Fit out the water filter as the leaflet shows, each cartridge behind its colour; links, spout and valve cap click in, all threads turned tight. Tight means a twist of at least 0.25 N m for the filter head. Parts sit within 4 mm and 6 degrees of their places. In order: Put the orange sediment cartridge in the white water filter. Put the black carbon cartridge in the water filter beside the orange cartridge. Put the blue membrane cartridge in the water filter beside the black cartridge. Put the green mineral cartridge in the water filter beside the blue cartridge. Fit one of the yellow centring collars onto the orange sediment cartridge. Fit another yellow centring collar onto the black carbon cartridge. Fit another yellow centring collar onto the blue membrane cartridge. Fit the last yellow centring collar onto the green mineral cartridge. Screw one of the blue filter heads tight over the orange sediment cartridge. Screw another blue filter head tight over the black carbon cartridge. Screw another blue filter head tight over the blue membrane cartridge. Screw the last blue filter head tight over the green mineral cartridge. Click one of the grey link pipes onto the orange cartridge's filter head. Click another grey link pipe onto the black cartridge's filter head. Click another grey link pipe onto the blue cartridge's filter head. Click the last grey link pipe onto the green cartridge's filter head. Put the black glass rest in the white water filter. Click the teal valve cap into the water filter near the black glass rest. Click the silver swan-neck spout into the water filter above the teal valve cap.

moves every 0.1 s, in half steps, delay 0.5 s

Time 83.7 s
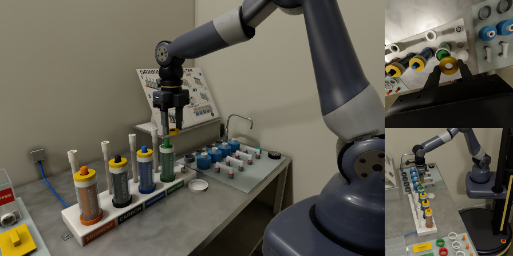C518 R482557409500600500568501574045e552466369

hold
R503510501
R503522501
R503530501
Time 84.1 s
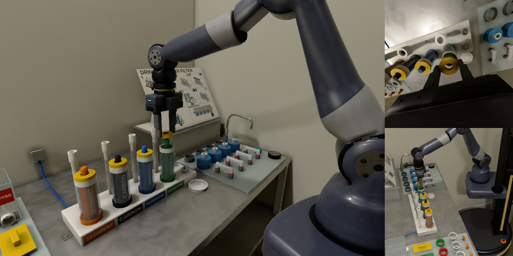C518 R479559409499600499568501574045e548468370

R502530499
R502526499
R504522499
hold
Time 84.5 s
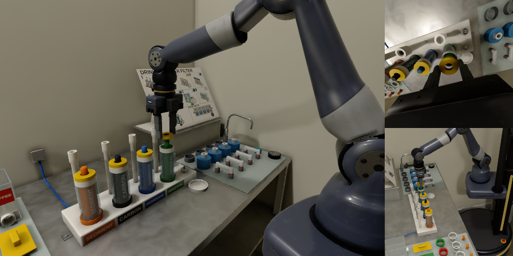C518 R479561409499600500568501574045e548468370

R503502501
hold
hold
R502500499500500500511
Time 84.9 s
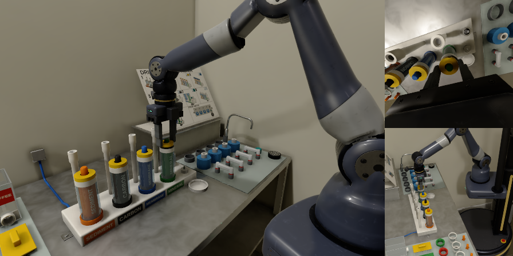C518 R479567409499600500568501574045e545470371

hold
hold
hold
R502494499
R503480501
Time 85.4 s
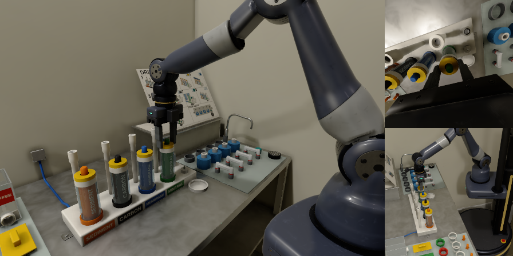C518 R480568409499600500568501574045e545470372

R506464504
R519446519
R537442536500498500486
R557476559
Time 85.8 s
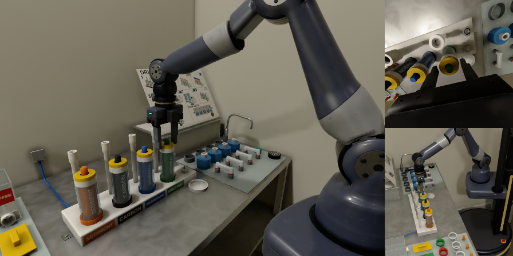C518 R480568409499600500568501574056e545470372

R569518576
R572548580
R571560576
R568566575
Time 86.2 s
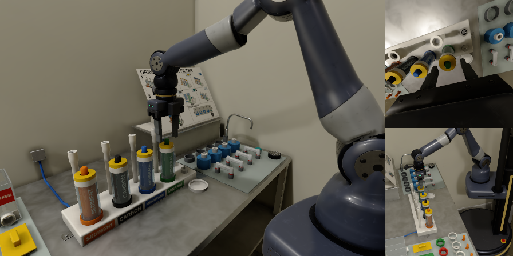C518 R481561411499600500568501574056e548468371

R565568569
R557568559
R545564548
R529552531
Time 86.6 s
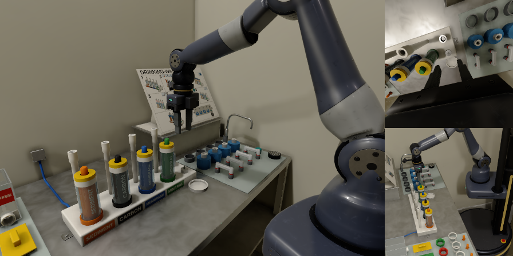C518 R494563426499600499567501574042e553468377

R516536516
R506518504
hold
hold
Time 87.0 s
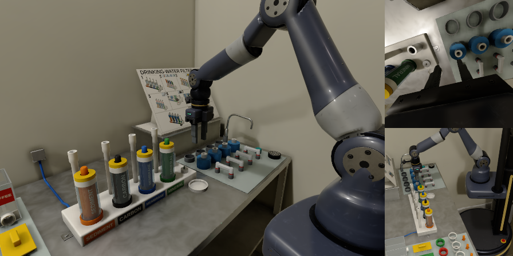C518 R508578441499600499567501574042e554472388

hold
R502498499
hold
R504498499
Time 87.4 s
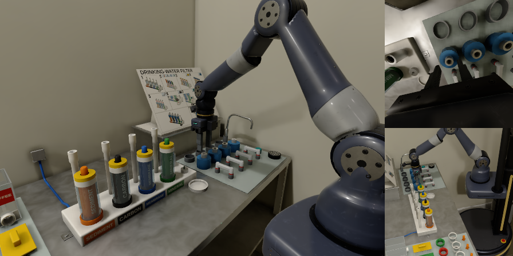C518 R512587446499600500567501574042e554476393

hold
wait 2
R502518499
R502536499
R502540499
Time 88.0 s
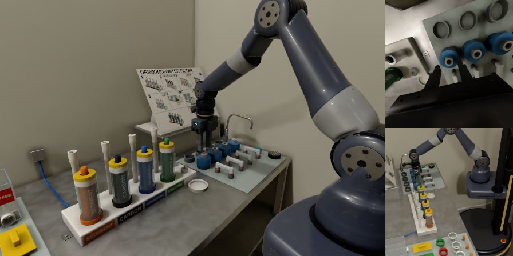C518 R512587446499600500567501574042e554476393

R502530499
R502516499
hold
hold
R500498500500502500460
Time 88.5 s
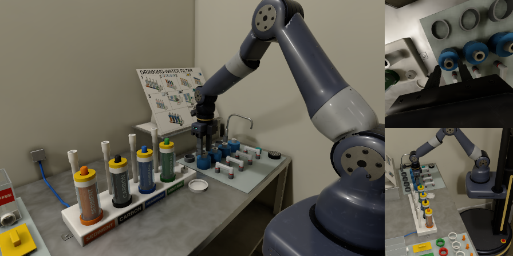C518 R513592446499600500567501574042e553478395

R500498500500502500460
R502498499500500500460
hold
hold
R501500497500500500460
